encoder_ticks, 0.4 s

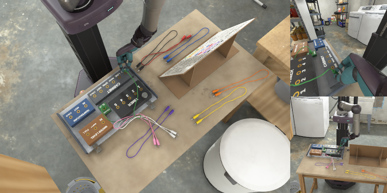R joints -31 77 12 113 119 -54 70, 279 27 54, 43 -41 -80, -70 -71 0, 0, tips 15 35 125, 17 55 126, 7 45 63, -10 43 56, -22 42 51. Torso joints 868. Base. Camera 845 -233 1149, -33 21 -92, 63 77 -5
1693,2924,2185,3338,3405,1437,2846,0,15,35,125,17,55,126,7,45,63,-10,43,56,-22,42,51,868,0,0,2048

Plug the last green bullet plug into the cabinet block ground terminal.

1692,2931,2185,3332,3404,1440,2845,0,14,53,119,19,39,119,7,45,64,-10,43,56,-22,42,51,867,0,0,2048
